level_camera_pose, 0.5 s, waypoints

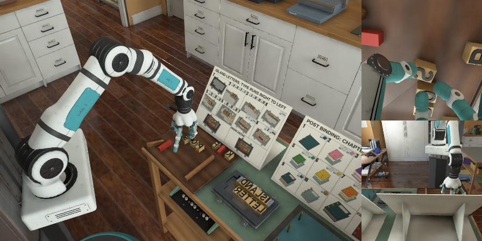R -27 1003 981, 0 100 0, 100 0 -9, 31, tips 0 -23 145, 112 -36 130, 14 19 146, -14 19 146, -112 -36 130. Base. Camera 1057, -3 68 73, 100 5 0
R493751495500600500600500491031t500500500i500500500m500500500r500500500l500500500 B500500500

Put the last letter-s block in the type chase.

R493750495500600500571500430013t500509496i492502507m495493496r505493496l507502505
